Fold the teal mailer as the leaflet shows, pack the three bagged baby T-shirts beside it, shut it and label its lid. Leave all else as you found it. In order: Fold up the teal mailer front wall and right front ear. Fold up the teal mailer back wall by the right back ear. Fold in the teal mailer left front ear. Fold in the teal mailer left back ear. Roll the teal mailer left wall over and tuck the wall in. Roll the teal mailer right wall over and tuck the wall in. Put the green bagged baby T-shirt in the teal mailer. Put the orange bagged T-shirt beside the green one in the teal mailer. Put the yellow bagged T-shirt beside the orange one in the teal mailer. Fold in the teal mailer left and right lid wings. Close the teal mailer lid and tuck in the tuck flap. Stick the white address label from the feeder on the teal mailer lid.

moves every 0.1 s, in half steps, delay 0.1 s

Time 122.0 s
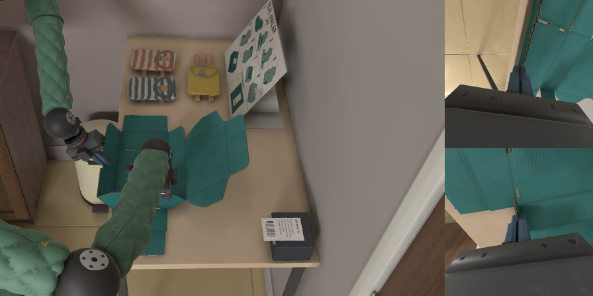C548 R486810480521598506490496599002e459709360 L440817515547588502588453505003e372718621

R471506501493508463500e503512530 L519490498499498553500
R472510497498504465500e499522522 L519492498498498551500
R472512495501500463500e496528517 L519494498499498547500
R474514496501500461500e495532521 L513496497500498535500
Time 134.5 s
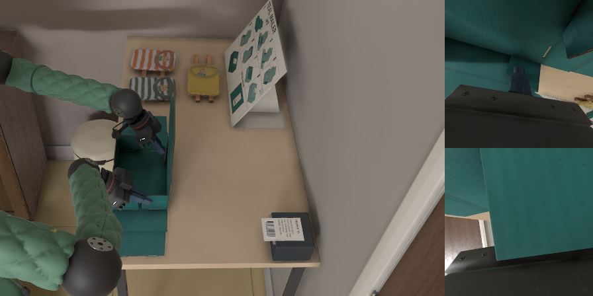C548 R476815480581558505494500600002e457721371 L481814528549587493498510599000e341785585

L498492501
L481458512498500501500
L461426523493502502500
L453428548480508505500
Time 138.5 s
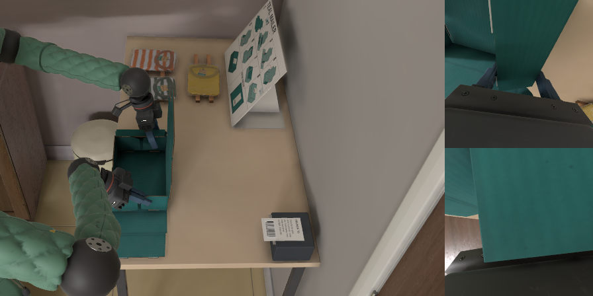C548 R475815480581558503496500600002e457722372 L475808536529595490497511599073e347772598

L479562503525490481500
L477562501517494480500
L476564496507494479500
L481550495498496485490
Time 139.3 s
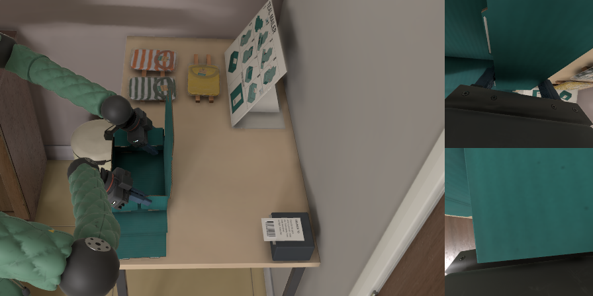C548 R475815480581558503495500600002e457722372 L474816540548585523486482597076e342776596

L490532498480506499500
L491532496478510499500
L491532494478514499500
L492532490478514499500
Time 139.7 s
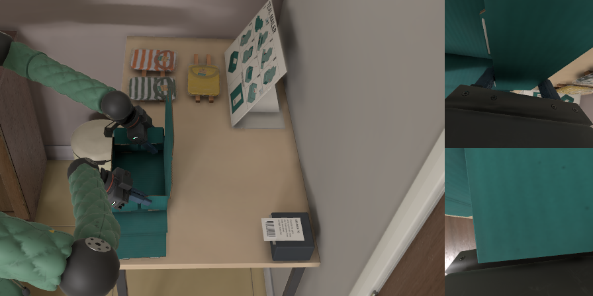C548 R475815480581558503496500600002e457722372 L473816541549586513488491599076e338774599

L493530486478516499500
L494528484479516501500
L495526480481516501500
L497526481493512502500
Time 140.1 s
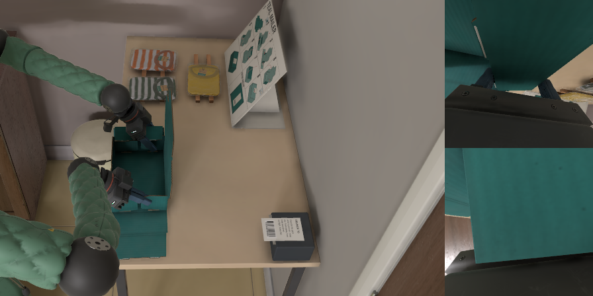C548 R475815480581558503496501600002e457722372 L473816542551586503492502600076e334773601

L497526481503506503500
L497524479503506503500
L497526481
hold
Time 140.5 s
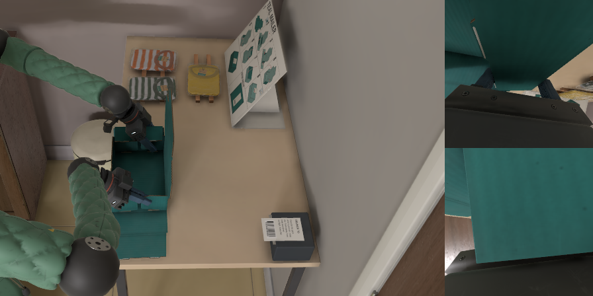C548 R475815480581558503496500600002e457722371 L473816542551586508492496600075e336773600

hold
L496528483501500502500
L496528483509496504500
L496528483499498504500
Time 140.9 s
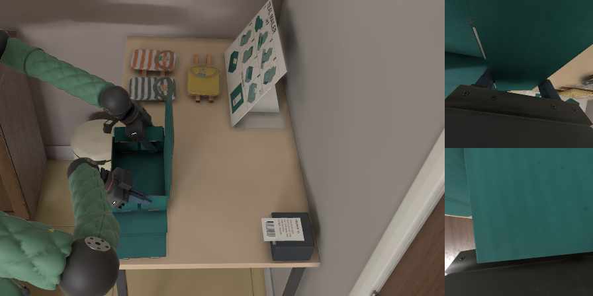C548 R475815480581558503496500600002e457722371 L473816541551585511492492599075e338774599

L496528484484502504500
L495528488479506503500
L495528486477510502500
L496528484479514503500
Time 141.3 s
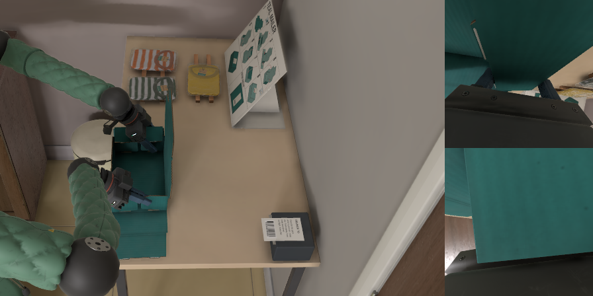C548 R475815480581558503496500600002e457722372 L473816542551585508491497600075e335774600

L496526483481516503500
L497526481493512504500
L497526481505506503500
hold
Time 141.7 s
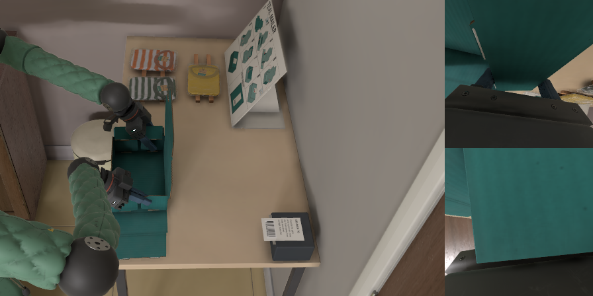C548 R475815480581558503496500600002e457722371 L473816542551586503492501600075e335773601

hold
hold
L496526483503500503500
L497526481511496505500
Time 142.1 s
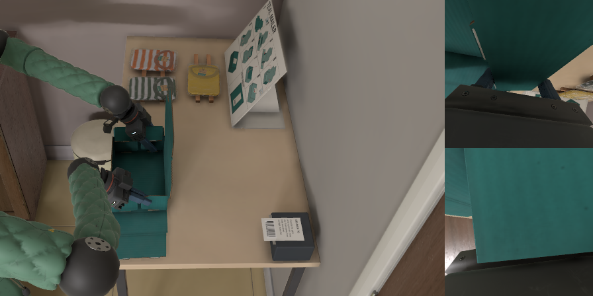C548 R475815480581558503496500600002e457722371 L473816542551586508492496600075e336774600

L496526483499498504500
L495528486483502504500
L495528488477506502500
L495528486477510502500
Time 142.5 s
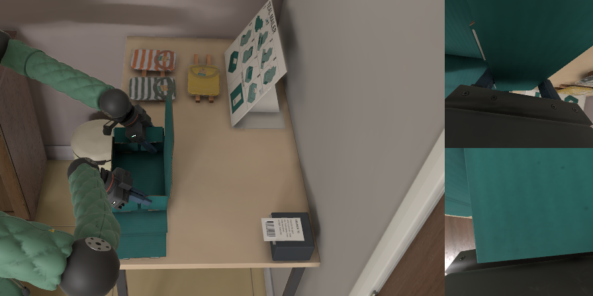C548 R475815480581558503495500600002e457722372 L473816542551585509491494599075e336774600

L496528484479514503500
L496526483481514503500
L497526481493510504500
L497526481505506503500
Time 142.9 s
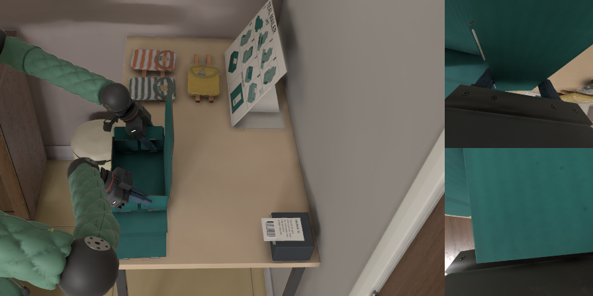C548 R475815480581558503496500600002e457722371 L473816542552586502492503600075e334773601

hold
L496526483495504503500
hold
hold
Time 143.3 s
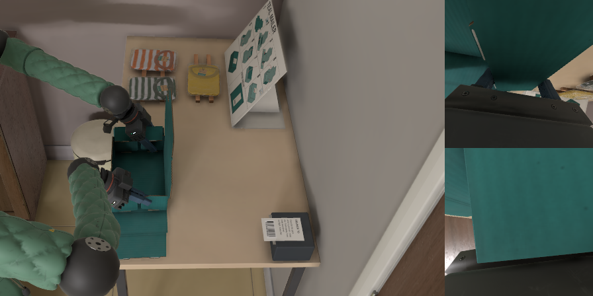C548 R475815480581558503496500600002e457722371 L473816542551586507492497600075e335774600

L496526483503500505500
L497526481509494504500
L496526483499498504500
L495528486484502504500
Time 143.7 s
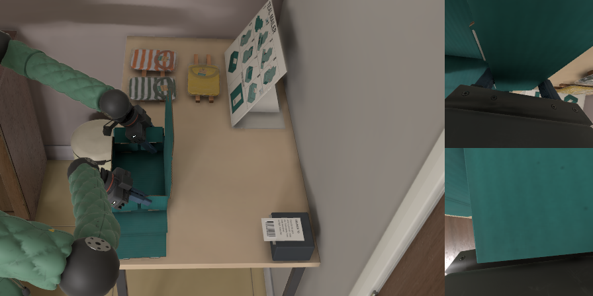C548 R475815480581558503495500600002e457721372 L473816541551585513491490599075e337774599

L495528488477506502500
L495528486476510504500e489494510
L496528484479514503500
L497526481483516504500
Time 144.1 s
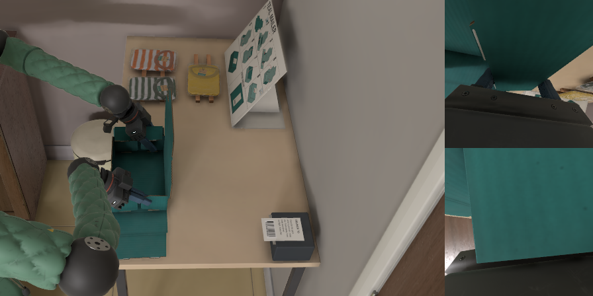C548 R475815480581558503496500600002e457722372 L473816542551586505491500600075e335773600

L497524481493510502500
L497524481503506503500
L497526481503504503500
hold
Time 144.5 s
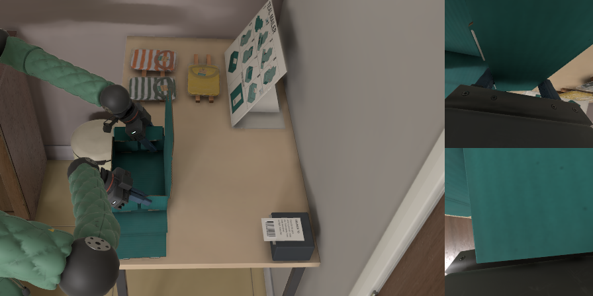C548 R475815480581558503496501600002e457722371 L473816542551586507492497600075e335773601

L498526485
hold
hold
L496526483501498504500
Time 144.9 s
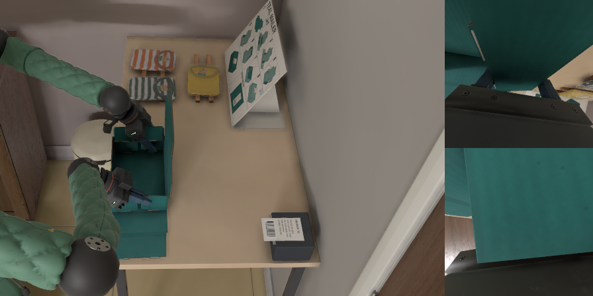C548 R475815480581558503496500600002e457722371 L473816542551585507492496600075e336773600

L496526483509494504500
L496526483499496504500
L495526486484502504500
L495528488476506504500
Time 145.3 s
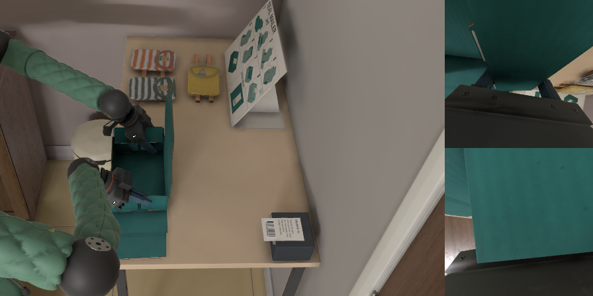C548 R475815480581558503495500600002e457722372 L473816541551585511491492599075e337774600

L495528486476510504500
L496526484479514503500
L497526481483514502500
L497526481493510502500
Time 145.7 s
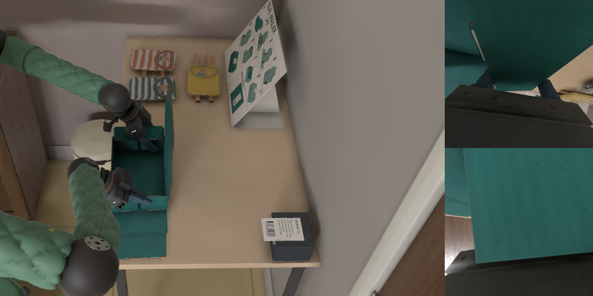C548 R475815480581558503496501600002e457722372 L473816542552586503492502600075e335773601

L497526481503506503500
L497526481503504503500
hold
hold
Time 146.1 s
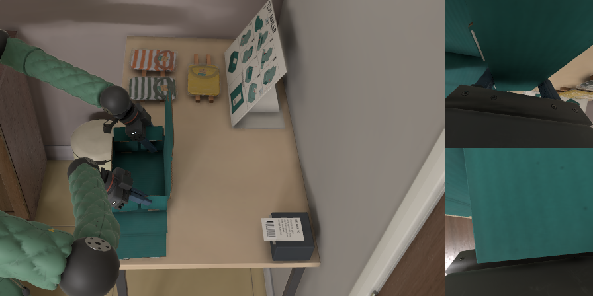C548 R475815480581558503496500600002e457722371 L473816542551585508492496600075e336773600

hold
L497506481491506504515
L494488474491504504529
L492480465484504506500
L492472459477504511500
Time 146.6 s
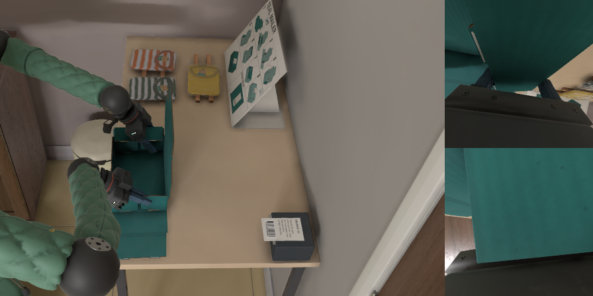C548 R475815480581558503495500600002e457721371 L472815538550587504493499600096e337774600

L494466457468510515500
L498466465460516519500
L498468481454518520500
L497468495450518519500
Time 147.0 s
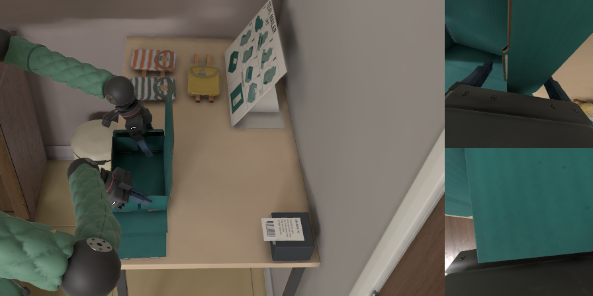C548 R475815480581558504495500600002e457721371 L472809531540590483498520598104e339773600

L495472505448516518500
L494474509447514516500
L496478509449514506500
L500480510453512499500
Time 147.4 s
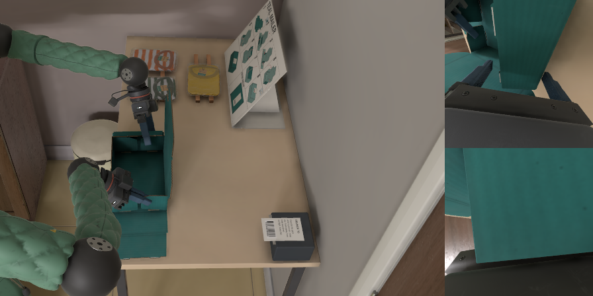C548 R475815480581558503495500600002e457721371 L471803532525580446504555583104e338771602

L501488506472506497500
hold
hold
hold
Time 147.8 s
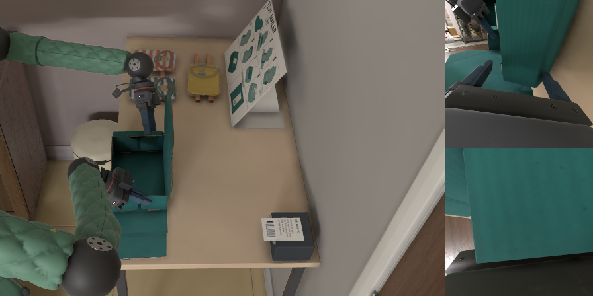C548 R475815480581558504495500600002e457721371 L471801534522566428508572568104e336773601

L499506504500500500460
L500514510
L497518512
L494514509
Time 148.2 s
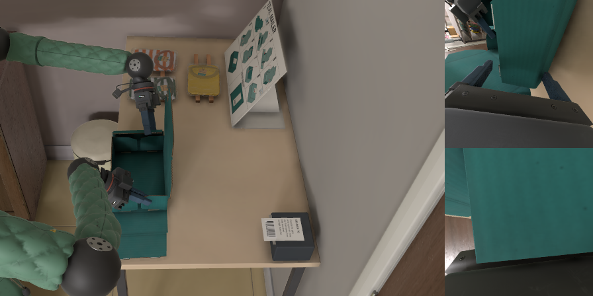C548 R475815480581558504495500600002e457721371 L471803536522566428508572569093e335773601

L494508499502498500500
L498504483508496502500
L498506475519494505500
L498510473531492508490
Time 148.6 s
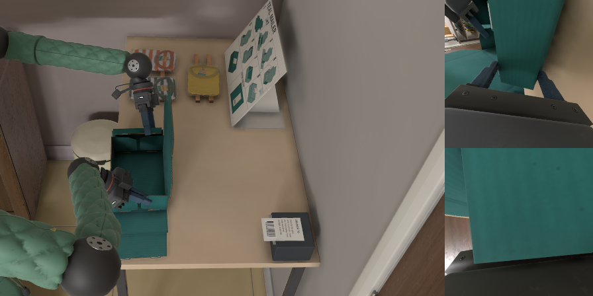C548 R475815480581558503495500600002e457721371 L471805537523570432508568573085e335772602

L498516475541490508490
L497520479547486510490
L495524486548484506490
L494526490547484501490
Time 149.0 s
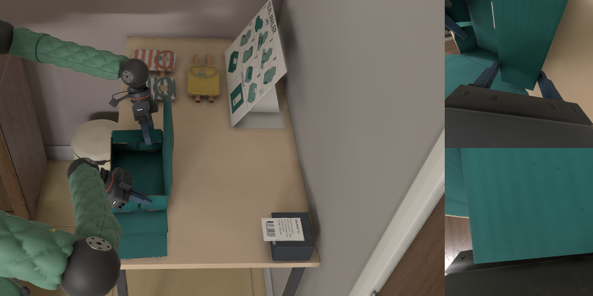C548 R475815480581558504495500600002e457721371 L471808534525590465500536593079e343768604

L491532494548484497490
L491536496544484490490
L491538504539484485490
L489536512531486481490
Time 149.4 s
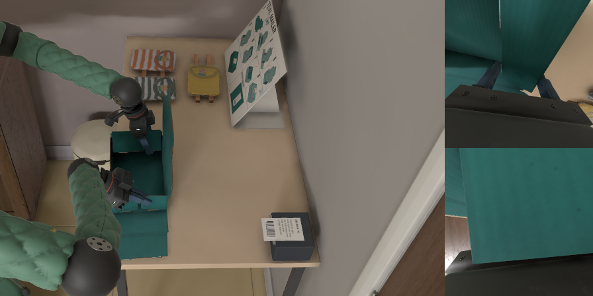C548 R475815480581558504495500600002e457721371 L470813534532595499491504600073e346769601

L489544520528488478490
R500512498 L487550526528488480490
L490546531523488491500
L491544535
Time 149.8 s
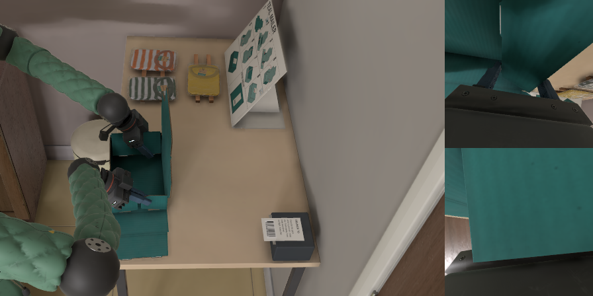C548 R475815480581559505494500600002e457721372 L470814533548587514486492599072e342771600

L491542535
L491542535515490506500
L492542533509492504500
L490542531503496505500
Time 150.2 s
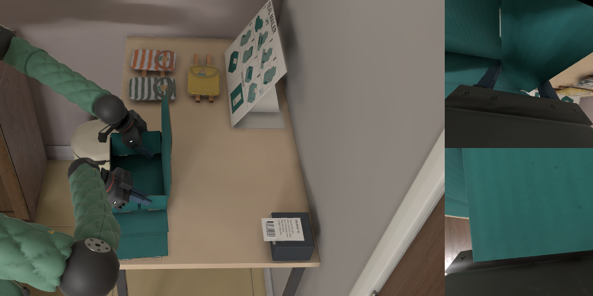C548 R475815480580559505494500600002e457721372 L470814534551585514485492599071e340771601

L490542531497500505500
L490538533499504506500
L492534531501506506490
L493532529501506504490
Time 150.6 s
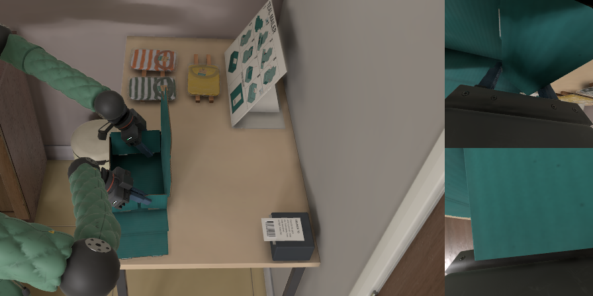C548 R475816481580560506492500600002e457721372 L470816535552585503488504599067e336770604

L493528529501506504460
L493526529505506505490
L494524525513500505490
L494524525521496507490
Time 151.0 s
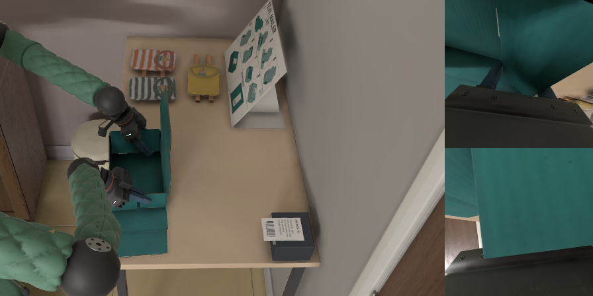C548 R475815481580560508490500600002e457720371 L470817535552585497491509599065e335769605

L494522525521496505500
L494522525519496505500
L494522525517496504500
hold
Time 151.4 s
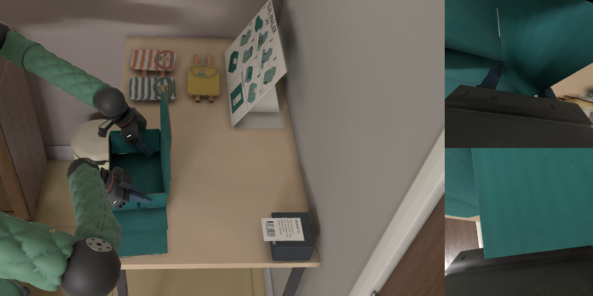C548 R475815481580560508490500600002e457720371 L470817536552586499491507599064e336769604

hold
hold
L495512511514492503507
L497504497512490503500e523512483
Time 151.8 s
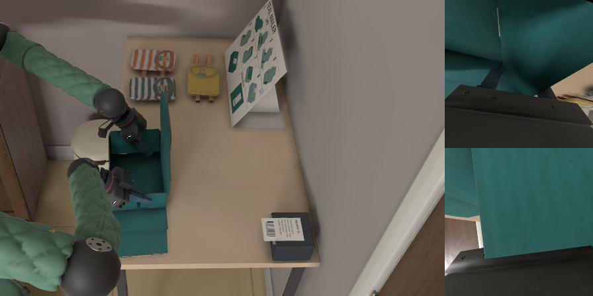C548 R475815481580560508490500600002e457720371 L470817536551586501490505599064e336769604

L497502489510490502507
L499496481
hold
hold
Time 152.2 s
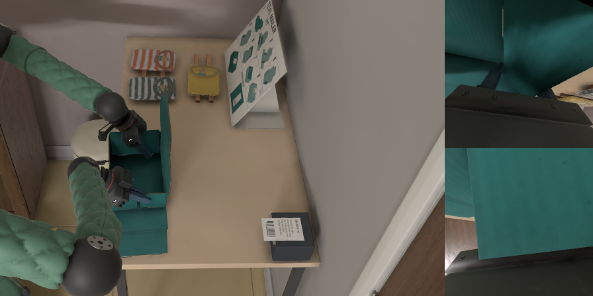C548 R475815482580560507492500600002e457721371 L469818535549587507486500599064e339771602

hold
hold
L496508499502496499500
L493516504506494499500
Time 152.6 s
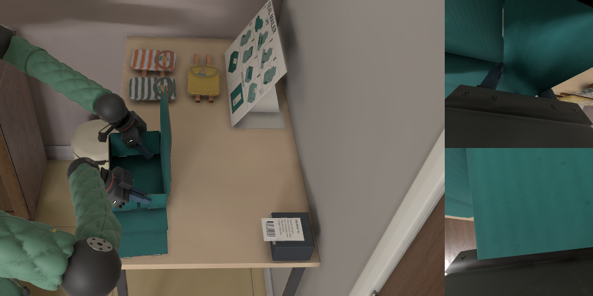C548 R475815481580560507492499600002e457721371 L470817534549587508486499599064e339771602

L491518510510492500500
L492516515514490501507
L494512517516490502500
L493506519516490502500
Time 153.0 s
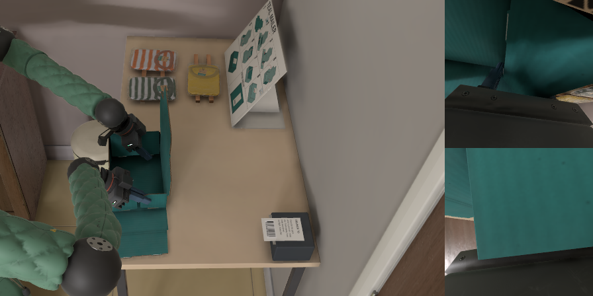C548 R475815481580560507492500600002e457721371 L469821536548586516482492598062e339773600

L493504519515490499507
L495500519512492501507
L498498516507494498507
hold
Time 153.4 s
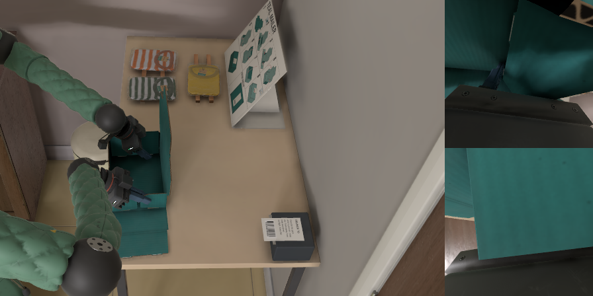C548 R475815481580560508491500600002e457720371 L467822538544586527477482596060e341774598

L501496513501496496507
hold
hold
hold
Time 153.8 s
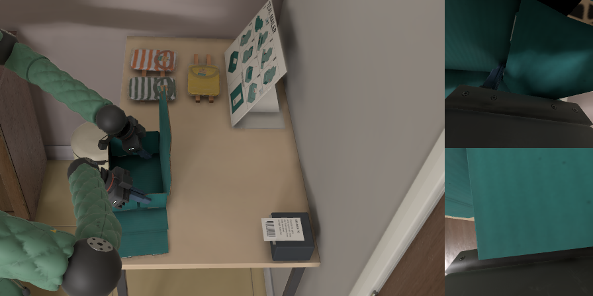C548 R475815481580560508491500600002e457720371 L467822539543586528477481595059e342774598

hold
hold
hold
L501494511499500494507
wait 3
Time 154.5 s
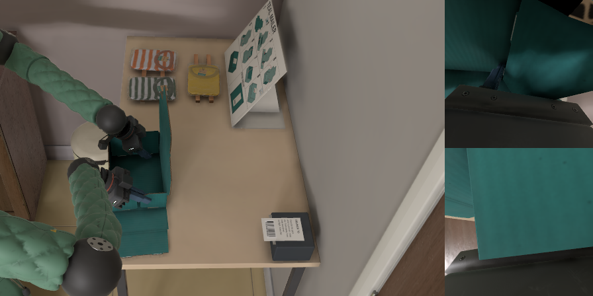C548 R475815481580560508491500600002e457720371 L467822539544586528477481595058e342774598

L499498498487502503506
L497502487476506515500
L499506485470508519506
L500506490472508520506
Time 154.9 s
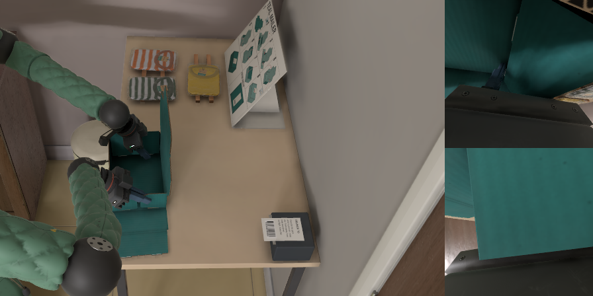C548 R475815481580560507492500600002e457721371 L467823537536592514481493598052e342773599

L503504497480506514506
L501502502491504504506
L501500504496502499506
L501498504499500498506
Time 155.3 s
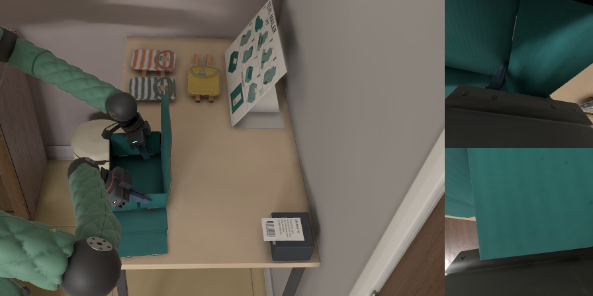C548 R475815481580560507492500600002e457721371 L467824536530595504485500599045e343772599

R499498498500500500500 L499496498500500500506
hold
L499496498500500498506
L499496498
